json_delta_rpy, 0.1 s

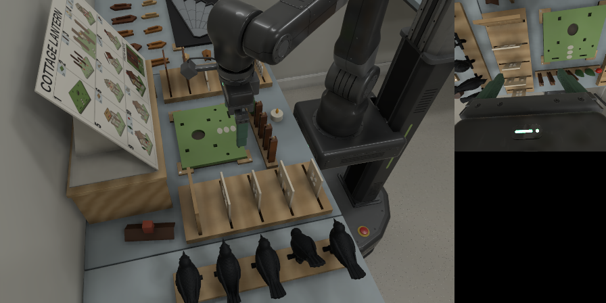R 457 211 226, 0 0 -100, 0 -100 0, 110. Base. Camera 569 724 763, -11 -62 -77, -98 20 -2

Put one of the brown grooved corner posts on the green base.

{"arm": {"position": {"x": -1.3, "y": -2.1, "z": 3.4}}}
